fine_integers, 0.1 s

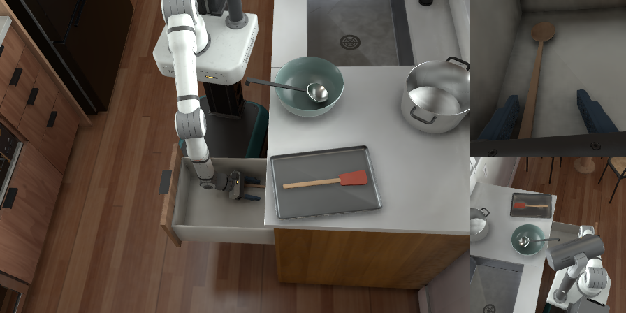R 386 310 16, -20 83 -53, 97 24 1, 69. Camera 1114 599 1696, -45 -22 -87, -26 96 -11
38582,31010,1627,-13660,-17645,-7721,6893

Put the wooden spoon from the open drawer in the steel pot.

38522,30977,1604,-13665,-17655,-7718,2893
